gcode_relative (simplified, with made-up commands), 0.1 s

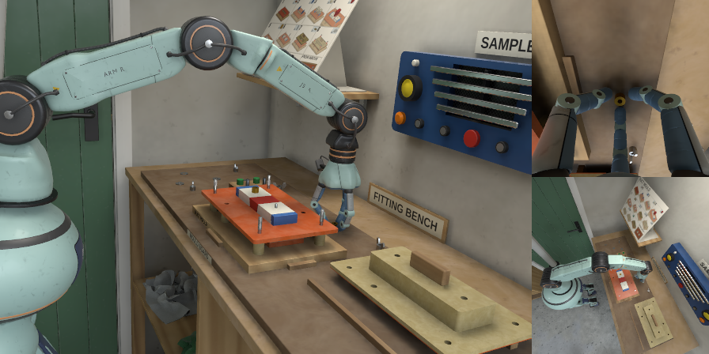R 635 -125 32, 0 0 -100, 87 -50 0, 27, tips 0 -21 146, 19 11 146, -19 11 146. Base. Camera -24 -1075 475, 43 86 -29, 90 -43 6

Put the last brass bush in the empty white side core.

G91 G1 X0.0 Y0.0 Z0.0 A0.0 B0.0 C0.0 S18.7
